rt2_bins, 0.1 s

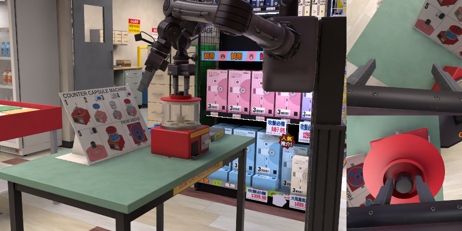R 468 24 253, 0 0 -100, -92 40 0, 43. L 525 320 303, 41 9 -91, 20 -98 0, 110. Base. Camera 66 1577 420, 27 -95 -16, -96 -27 1

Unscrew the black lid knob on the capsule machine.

0 128 128 128 128 128 91 196 128 128 128 128 128 128 0 128 128 128
